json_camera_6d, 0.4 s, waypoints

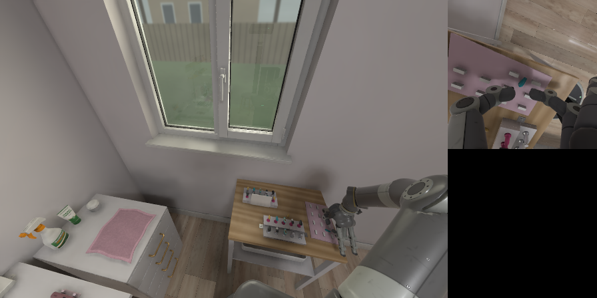R 584 431 818, 0 80 60, 11 60 -79, 24, tips 0 -25 158, 30 125 157, 0 23 160, -30 125 157. Base. Camera 891, 0 -79 -62
{"arm": {"position": [0.584, 0.431, 0.818], "rotation": [0.994, -0.064, 0.084, 0.105, 0.602, -0.792], "gripper": 0.024, "thumb": [0.000, -0.025, 0.158], "index": [0.030, 0.125, 0.157], "middle": [0.000, 0.023, 0.160], "ring": [-0.030, 0.125, 0.157]}, "base": [0.000, 0.000, 0.000]}

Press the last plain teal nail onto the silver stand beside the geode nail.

{"arm": {"position": [0.583, 0.438, 0.823], "rotation": [0.989, 0.091, -0.113, -0.145, 0.598, -0.788], "gripper": 0.024, "thumb": [0.000, -0.025, 0.157], "index": [0.030, 0.125, 0.157], "middle": [0.000, 0.023, 0.160], "ring": [-0.030, 0.124, 0.158]}, "base": [0.000, 0.000, 0.000]}
